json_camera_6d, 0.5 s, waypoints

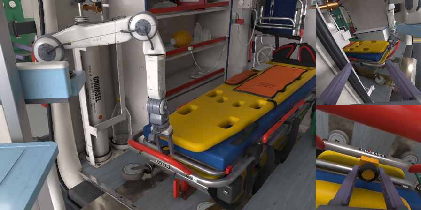R 35 195 1195, 16 79 59, -86 -18 47, 45. L -615 -244 1317, 97 24 1, -13 57 -81, 80. Camera 985, -2 -92 -39
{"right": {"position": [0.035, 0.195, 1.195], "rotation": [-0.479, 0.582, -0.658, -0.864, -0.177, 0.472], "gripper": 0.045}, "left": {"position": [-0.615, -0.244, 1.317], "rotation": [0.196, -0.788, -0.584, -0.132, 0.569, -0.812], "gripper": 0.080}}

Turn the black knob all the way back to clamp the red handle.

{"right": {"position": [0.036, 0.194, 1.196], "rotation": [0.033, 0.625, -0.780, -0.999, 0.030, -0.018], "gripper": 0.035}, "left": {"position": [-0.615, -0.243, 1.318], "rotation": [0.196, -0.788, -0.584, -0.132, 0.569, -0.812], "gripper": 0.080}}
